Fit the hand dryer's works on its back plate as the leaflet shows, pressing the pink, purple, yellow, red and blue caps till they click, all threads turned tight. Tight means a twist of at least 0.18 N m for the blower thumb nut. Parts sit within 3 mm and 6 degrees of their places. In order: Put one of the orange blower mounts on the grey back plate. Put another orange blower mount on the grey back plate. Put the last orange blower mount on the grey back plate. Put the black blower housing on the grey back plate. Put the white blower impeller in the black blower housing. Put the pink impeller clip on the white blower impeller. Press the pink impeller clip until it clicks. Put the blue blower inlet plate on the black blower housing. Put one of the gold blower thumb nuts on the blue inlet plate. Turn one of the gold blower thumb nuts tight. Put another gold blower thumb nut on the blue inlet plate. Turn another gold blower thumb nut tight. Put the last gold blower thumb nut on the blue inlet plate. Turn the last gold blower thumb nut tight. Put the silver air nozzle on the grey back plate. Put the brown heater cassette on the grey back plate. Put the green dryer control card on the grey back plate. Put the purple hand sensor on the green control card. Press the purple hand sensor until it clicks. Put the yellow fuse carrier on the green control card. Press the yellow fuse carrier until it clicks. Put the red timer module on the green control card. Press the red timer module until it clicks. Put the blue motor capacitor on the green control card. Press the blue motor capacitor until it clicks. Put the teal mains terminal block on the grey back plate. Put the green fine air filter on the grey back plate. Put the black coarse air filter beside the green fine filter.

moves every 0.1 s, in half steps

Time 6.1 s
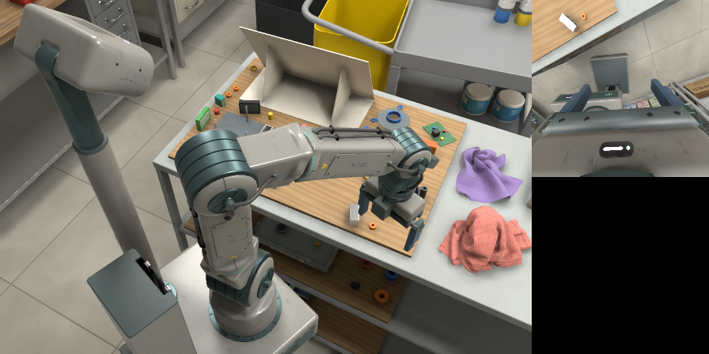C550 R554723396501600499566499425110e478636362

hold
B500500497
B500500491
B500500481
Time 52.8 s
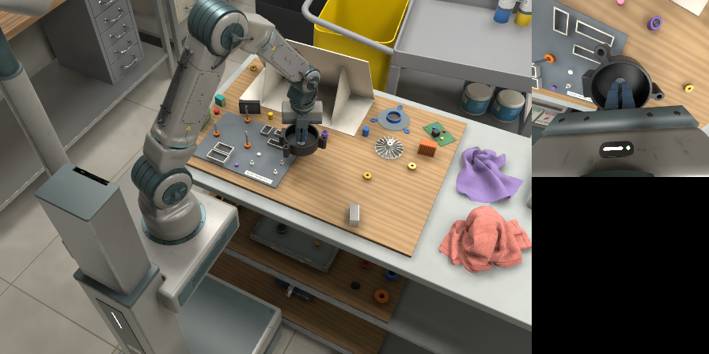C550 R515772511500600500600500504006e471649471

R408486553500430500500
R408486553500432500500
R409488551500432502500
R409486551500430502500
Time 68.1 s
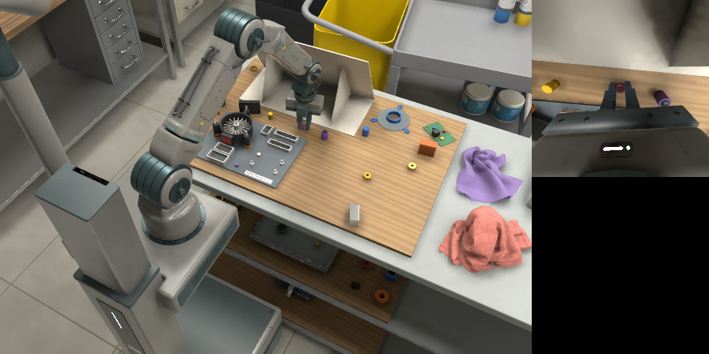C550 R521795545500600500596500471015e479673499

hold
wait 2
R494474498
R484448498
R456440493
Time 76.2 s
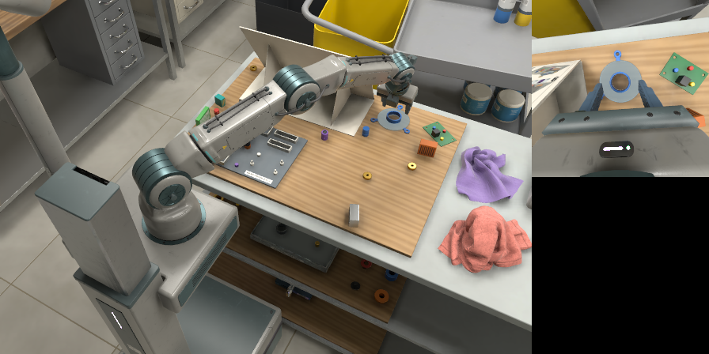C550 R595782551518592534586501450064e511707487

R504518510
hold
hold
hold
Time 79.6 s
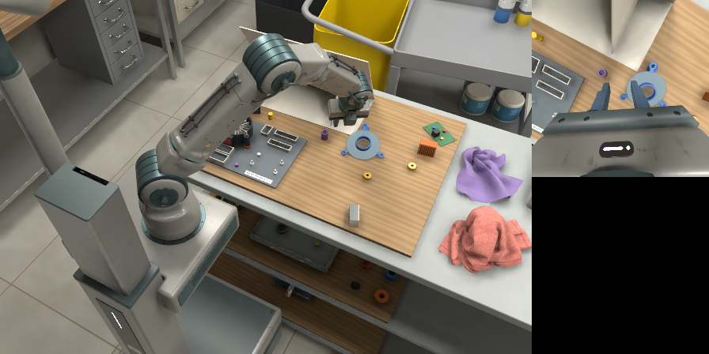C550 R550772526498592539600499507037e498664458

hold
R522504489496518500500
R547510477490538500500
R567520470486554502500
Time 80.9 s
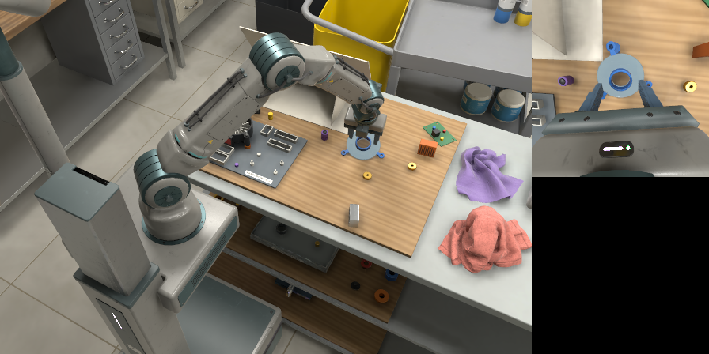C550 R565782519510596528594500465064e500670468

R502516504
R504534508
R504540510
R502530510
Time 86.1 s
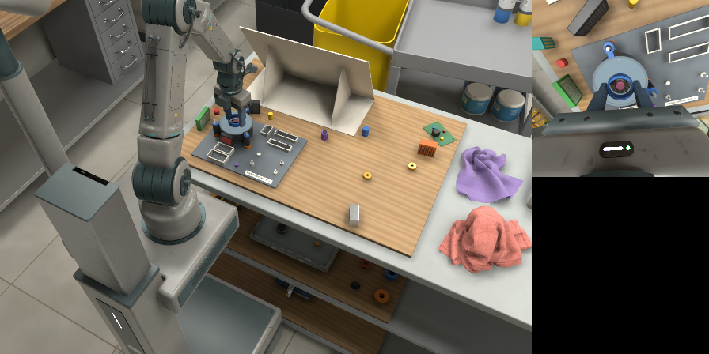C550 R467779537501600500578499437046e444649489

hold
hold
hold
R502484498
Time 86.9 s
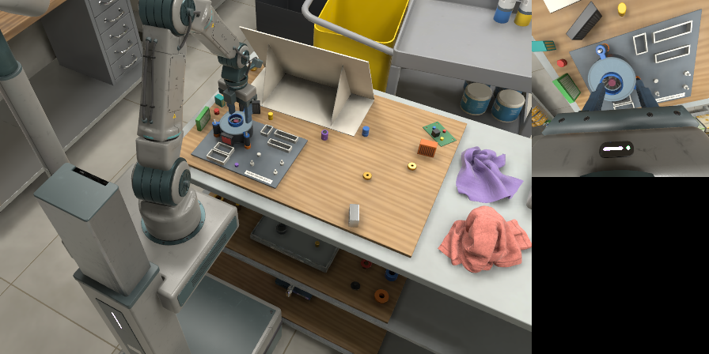C550 R474772534501600500578499437056e446646483

R599506453
R599508453
R599508453
R599510453500500500486
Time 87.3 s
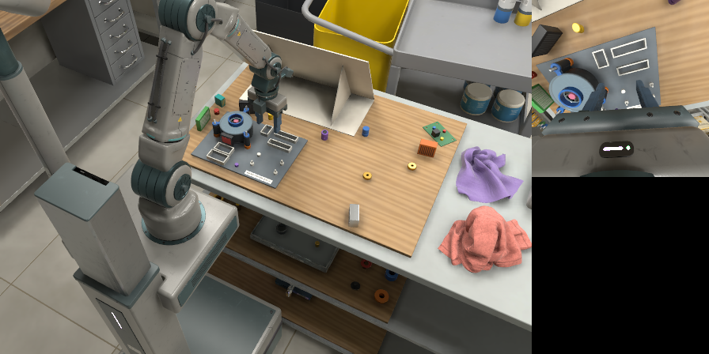C550 R496773524501600500578499437056e457648481

R599510453
R599508453
R599508453
R599508453500502500500
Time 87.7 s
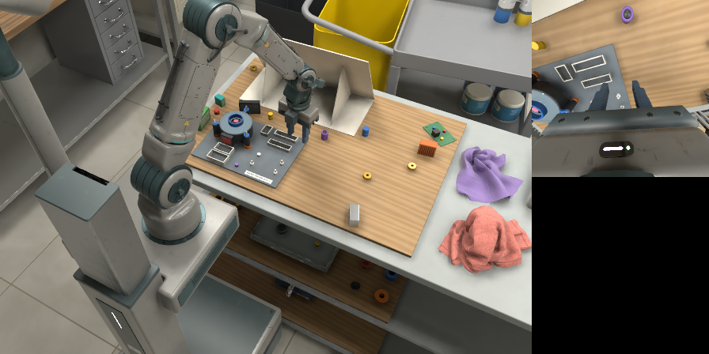C550 R518775514501600500578500437042e469651479

R599510453e554526494
R599510453500500500500
R597508453
R599508453
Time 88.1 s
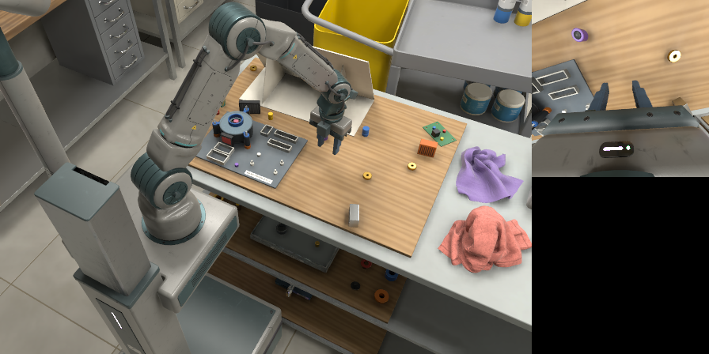C550 R539777503500600500577500437042e482658477

R599510453
R595514455
R593520455
R571530466
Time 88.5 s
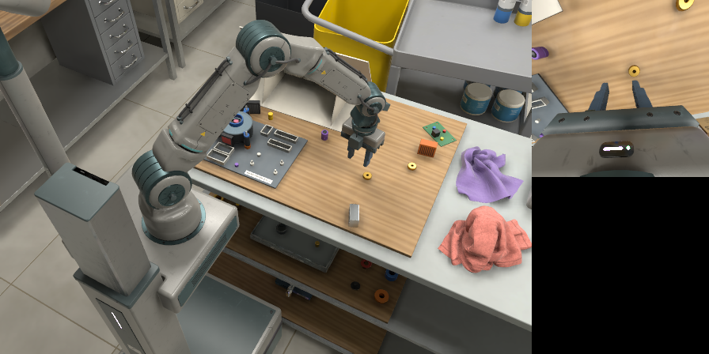C550 R561780493500600500577500437042e495667473

R536542483
R510536496
R500516500
R500502500
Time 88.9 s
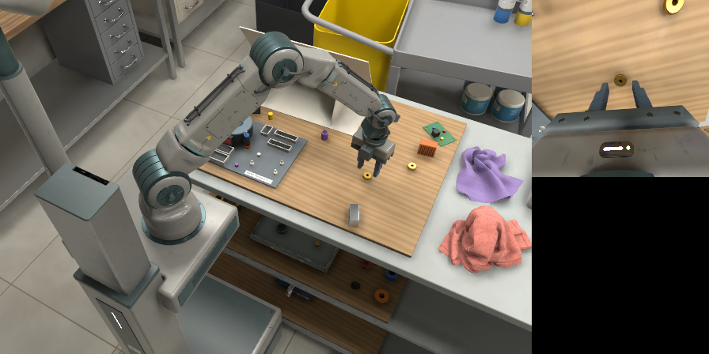C550 R565787491500600500577500436042e500672473

hold
hold
R500516500
R500532502
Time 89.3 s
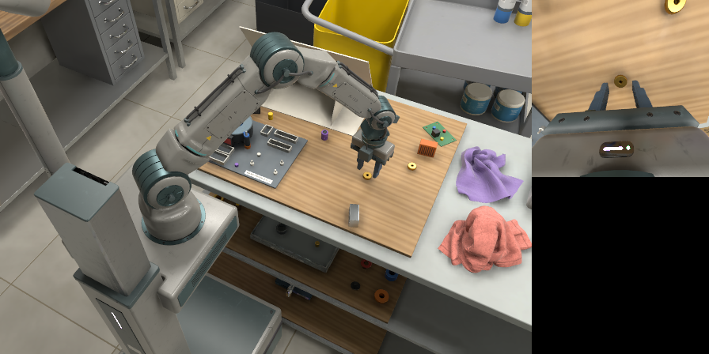C550 R565790491500600500577500436042e500673473

R500536502
R500530500
R500516500
R500506500
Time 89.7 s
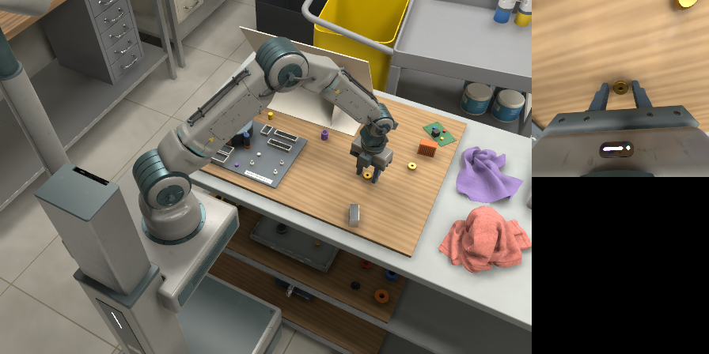C550 R566795491500600500577500436042e503676474

hold
R498500500500500500473
hold
hold
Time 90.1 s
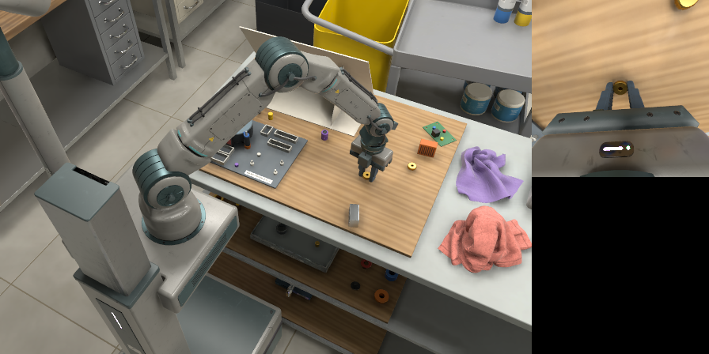C550 R565795491500600500577500436025e503676474

hold
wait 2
R496476502500498500500
R488452504500492500500
R462444513500472500500
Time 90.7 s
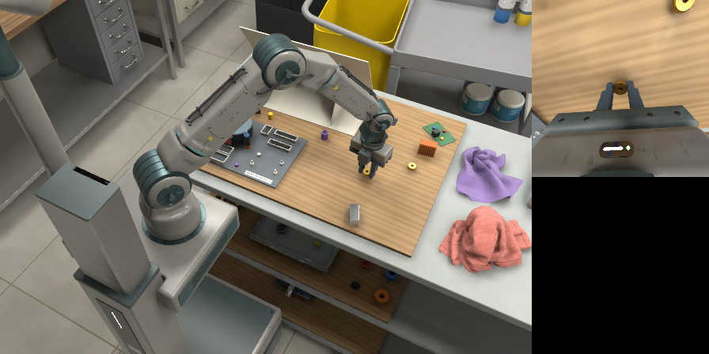C550 R564790492500600500579500438025e500673473

R435452524500452502500
R417464530498438500500
R407476533498432500500
R405484535500432502500
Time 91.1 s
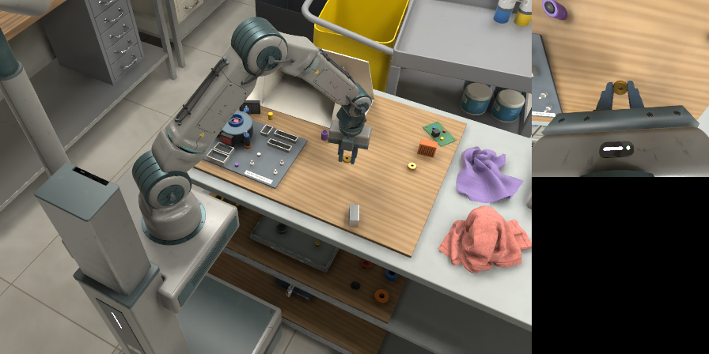C550 R547782498501600500597499478025e490661471

R405484535500430502500
R407484533500430500500
R405482535500430500500
R405482535500430502500
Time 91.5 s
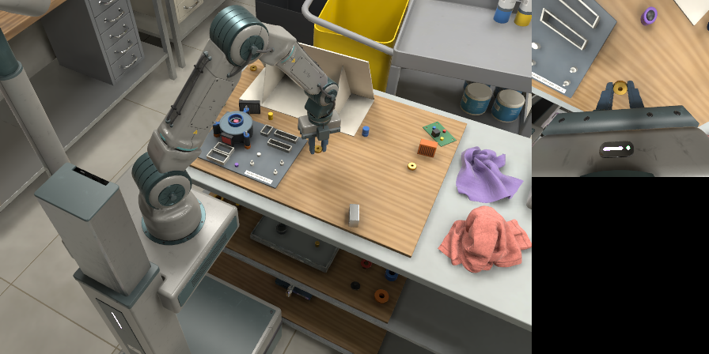C550 R527778505501600500595499531025e480653469

R407484535500432502500
R407484535500432500500
R405484535500430500500
R405482535500430502500
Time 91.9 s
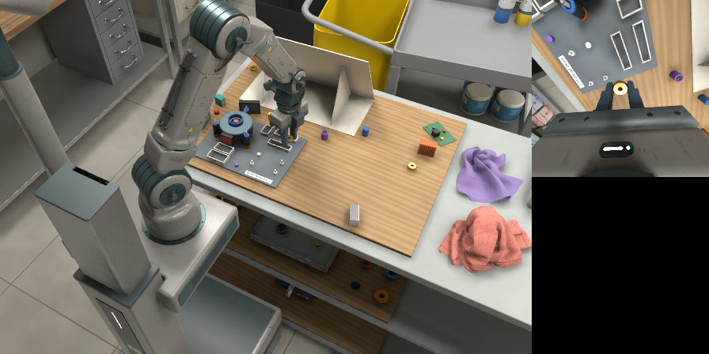C550 R506774513501600500566499575025e471648468

R407482535500432502500
R407484535500432502500
R407484533500432500500
R419488528500440500500
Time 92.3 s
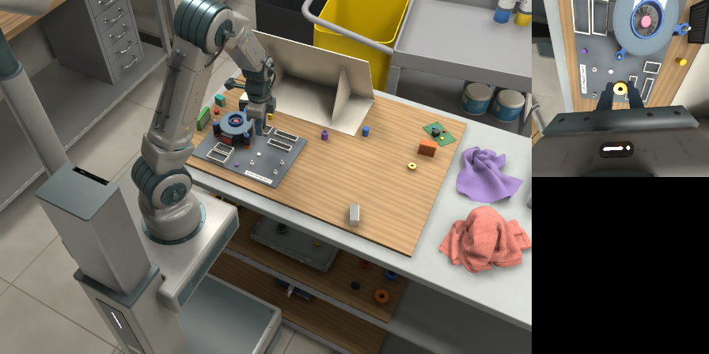C550 R485771520500600500520500598025e464645468

R435492524500450502500
R462510513500472502500
R486524504
R498518502
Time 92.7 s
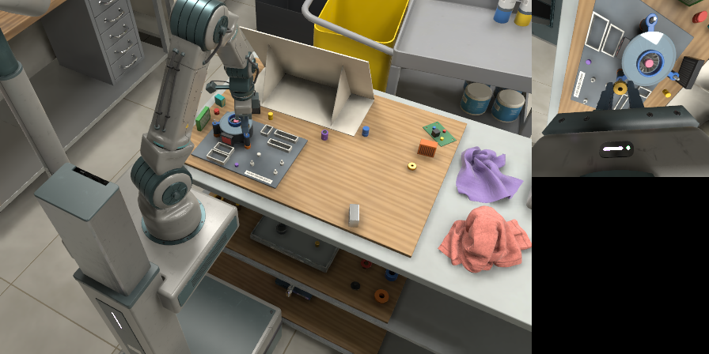C550 R476772524500600500496500600025e463645470

hold
hold
hold
R502506498
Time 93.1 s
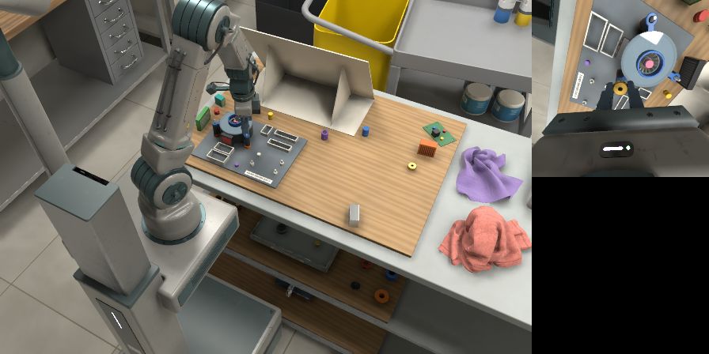C550 R476773524500600500497500600025e463645470

R502512498
R502514498500498500500
R502514500
R500514500
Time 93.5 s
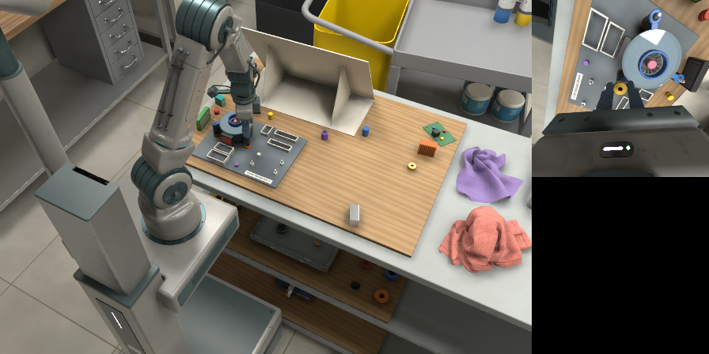C550 R476776523500600500496500600025e465647472

R500512500
R500508500
R500502500
hold
hold
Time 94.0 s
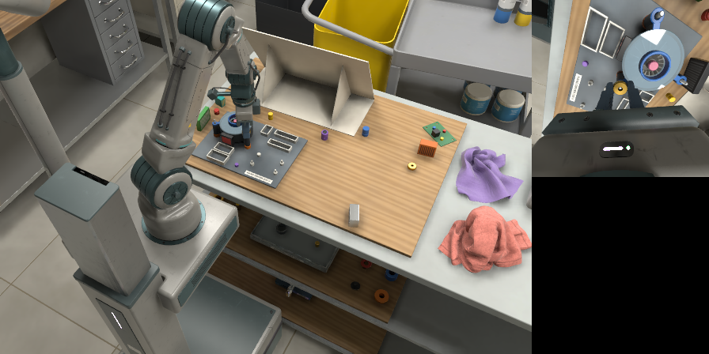C550 R476778523500600500496500600025e465647473

R500502500500534500500
R498500502500570500500
R498500502500592500500
R500500502500604500500
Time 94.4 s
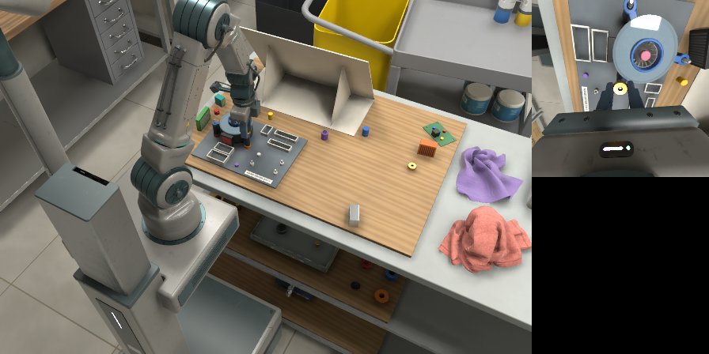C550 R476778523500600500538500592025e462647475

R500500500500610500500
R500500500500610500500
R500500500500610500500
R500500500500610500500
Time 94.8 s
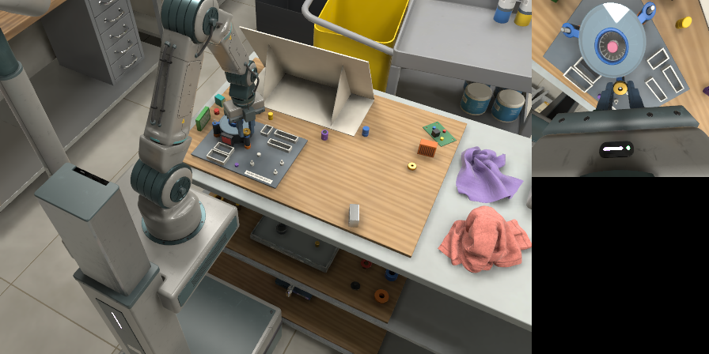C550 R476778523500600500590500544025e456646478

R500500500500610500500
R500500500500610500500
R498498500500610500500
R498498500500610500500e466502517
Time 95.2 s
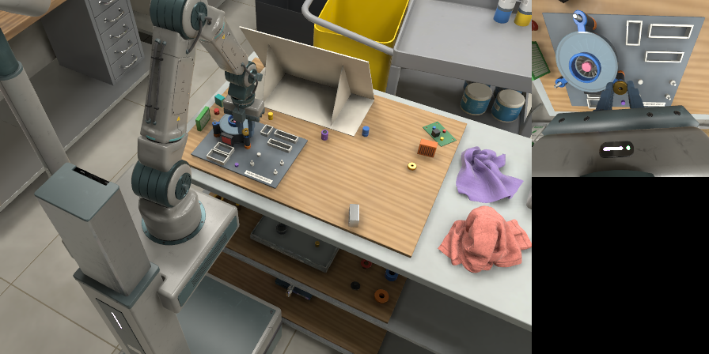C550 R476778523500600500588500453025e450646481

R498498500500610500500
R498498500500608500500
R498498500500608500500
R498498500500610500500
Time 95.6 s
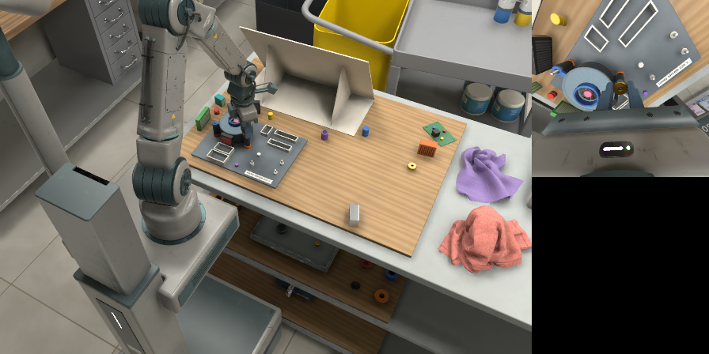C550 R476778523500600500535500406025e444647484

R498498500500610502500
R498498500500610500500
R498498500500610500500
R498498500500610500500
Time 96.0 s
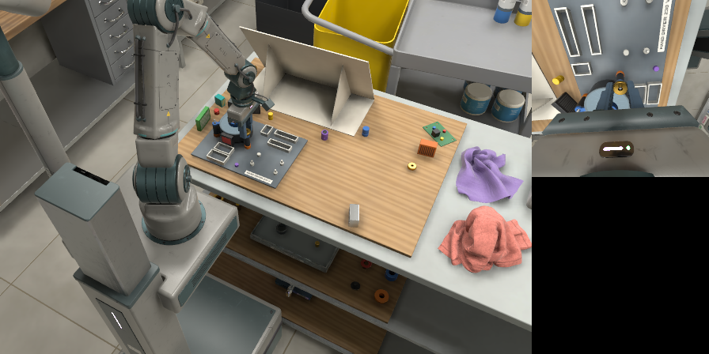C550 R476778523500600500444500417025e437648488

R498498500500610500500
R498498500500608500500
R498498500500608500500
R498498500500610500500
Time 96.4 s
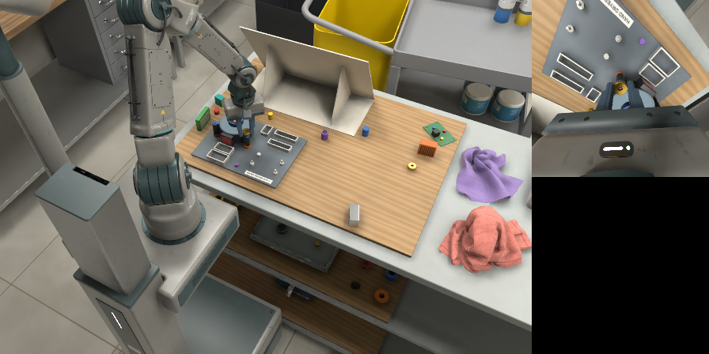C550 R476778523500600500401500485025e430650492

R498498500500610500500
R498498502500608500500
R498498502500596500500
R498498502500578500500
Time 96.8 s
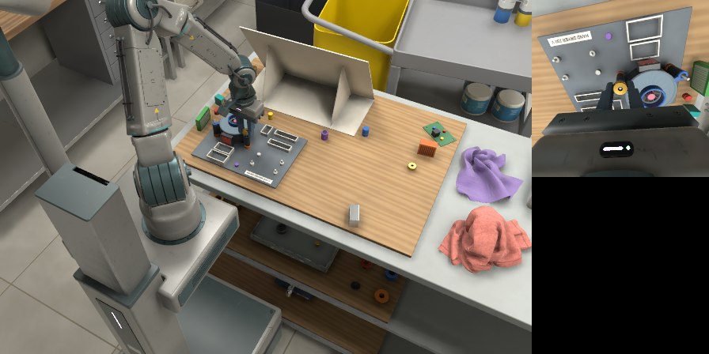C550 R476778523500600499420500560025e422654497

R498498502500544500500
R498498502500514500500
hold
hold
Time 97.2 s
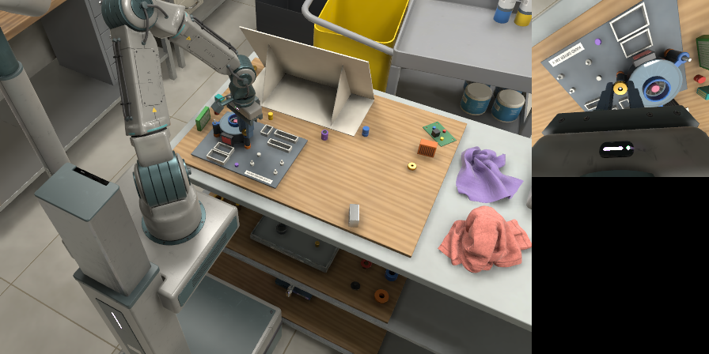C550 R476778523500600499434500575025e420656498

R498498502500500500511
hold
hold
hold
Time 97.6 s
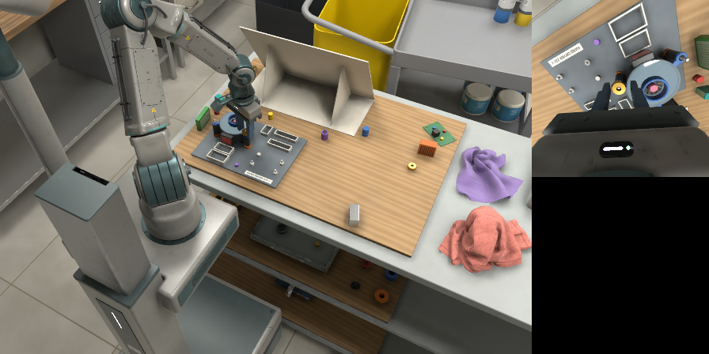C550 R475778524500600499434500575036e420656498

R500500498500480500500
R500500498500450500500
R500502498500420500500
R500500498500398500500
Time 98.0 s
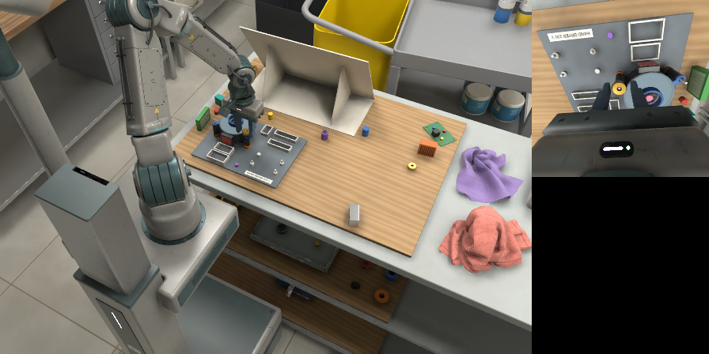C550 R475778523500600499408500539036e424653496

R500500498500388500500
R500500500500386500500
R500500500500386502500
R500498500500386502500
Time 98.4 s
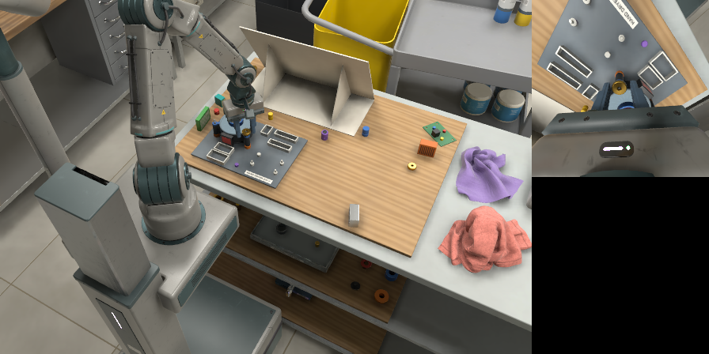C550 R475778523500600500411500455036e432650491

R502498500500386500500
R500500500500384500500
R500500500500384500500
R500500500500386500500
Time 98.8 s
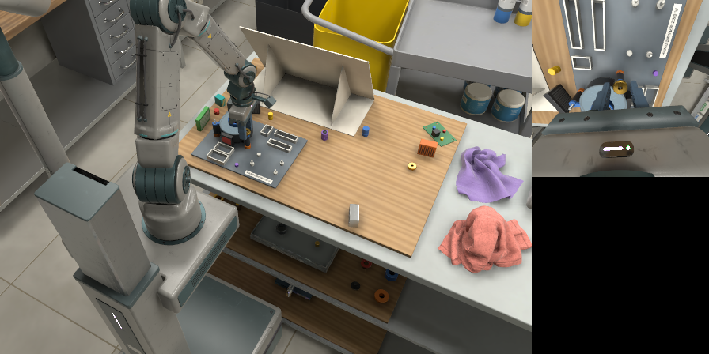C550 R476778523500600500477500403036e440647487

R500500500500386500500
R500500500500386502500
R500500500500386502500
R500500500500386500500
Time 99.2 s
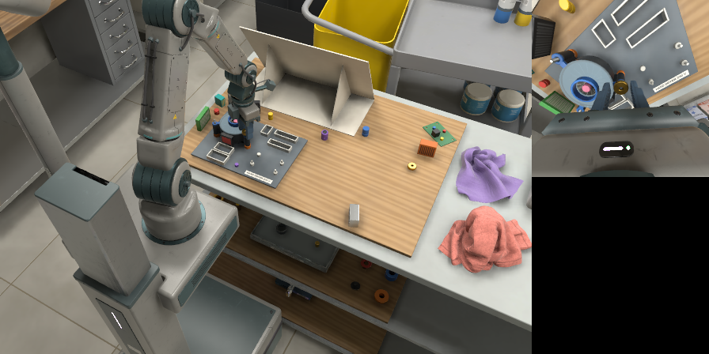C550 R476778523500600500560500420036e447646483

R500498500500386500500
R500498500500386500500
R502500500500384500500
R500502500500384500500
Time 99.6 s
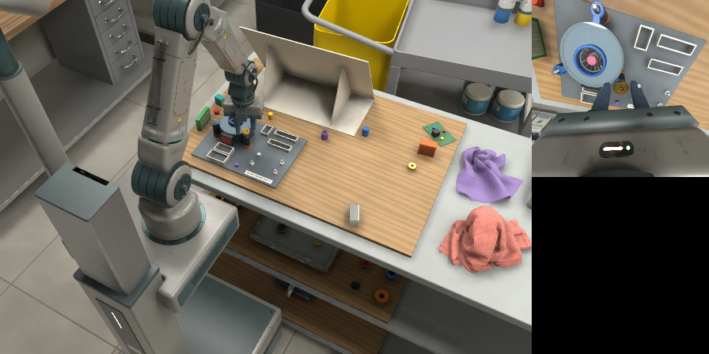C550 R476778524500600500599500484036e453646480

R500500500500386500500
R500500498500386500500
R500500498500386500500
R500500500500386500500e522502489
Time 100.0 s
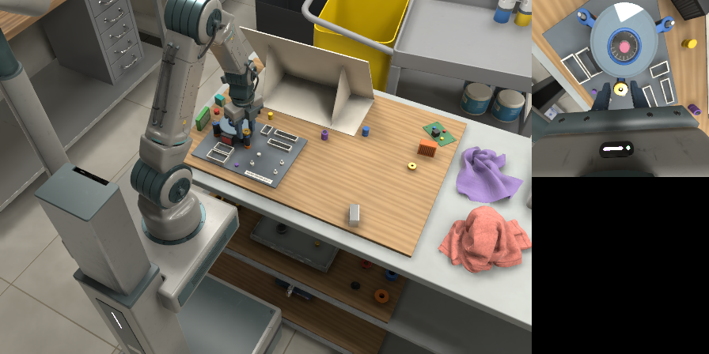C550 R476778523500600500576500565036e459646477

R500500500500394500500
R500500500500408500500
R500500500500434500500
R500500500500470500500
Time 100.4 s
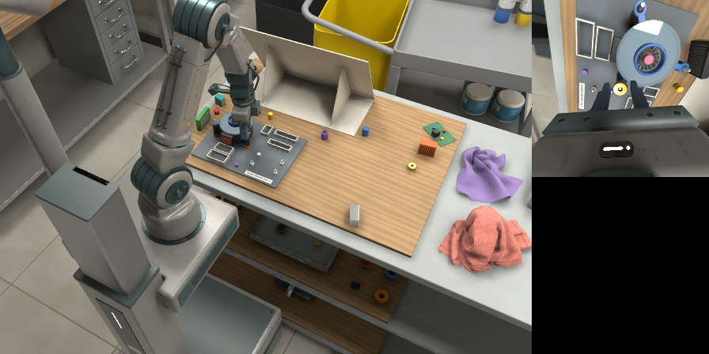C550 R476778524500600500518500598036e463647474

R500500500500494500474
R500500500
hold
hold
R500500500500518500500
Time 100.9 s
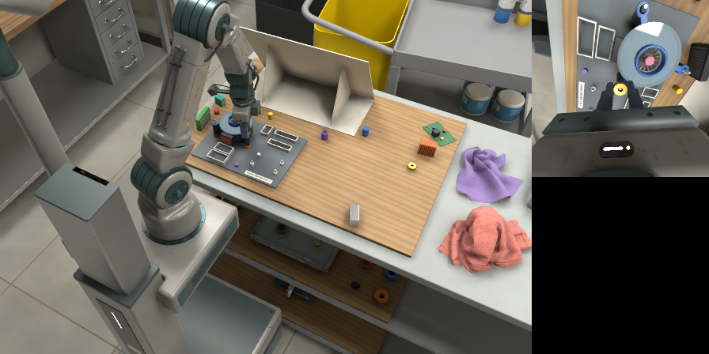C550 R476778523500600500515500599024e463647474

R500500500500552500500
R500500500500582500500
R500500500500602500500
R500500500500612500500
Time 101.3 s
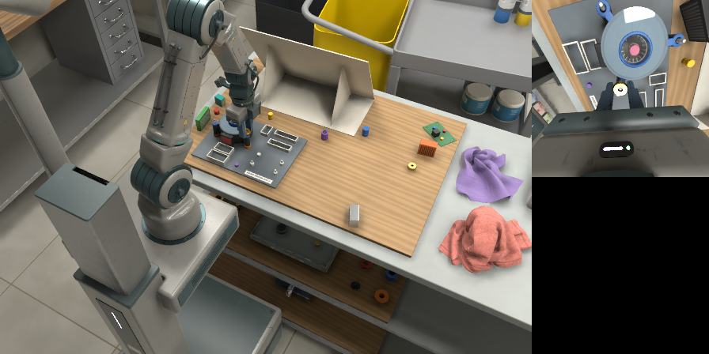C550 R476778524500600500565500576024e459646476

R500500500500614500500
R500500498500614500500
R498500498500614500500
R498500498500614500500
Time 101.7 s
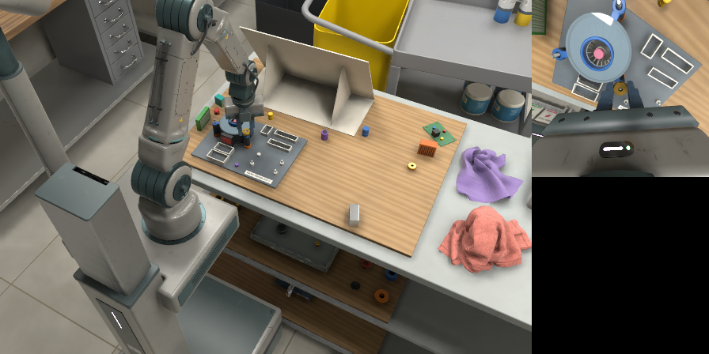C550 R476778524500600500600500510024e453646480

R498500498500614500500
R498500498500616500500
R496500498500616500500
R496500498500614500500
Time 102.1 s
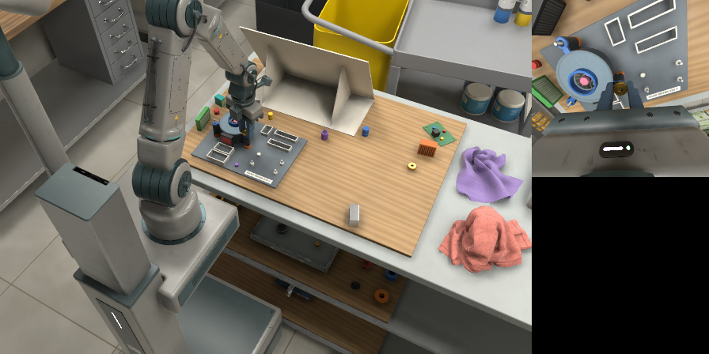C550 R476778524500600500563500422024e447646483

R496500498500614500500
R496500500500614500500
R496500500500614500500
R496500500500614500500
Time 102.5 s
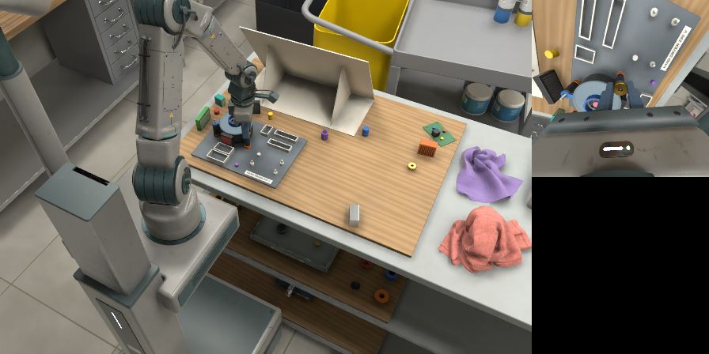C550 R476778523500600500492500400024e441647486

R496500500500614502500
R496500502500614502500
R496500502500614500500e459512523
R496500502500614500500
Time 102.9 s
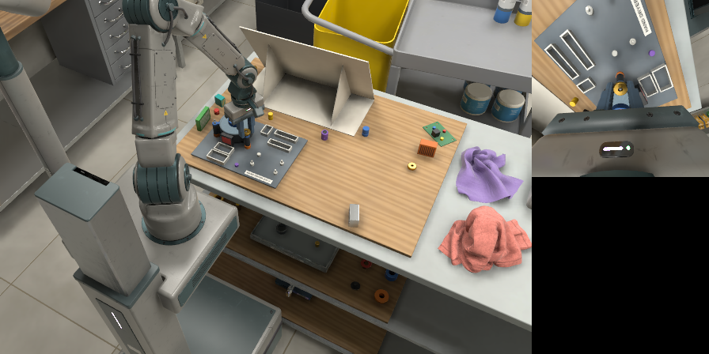C550 R476778523500600500413500451024e434649490

R496500502500614500500
R496500502500614500500
R498500504500614500500
R498500504500606500500
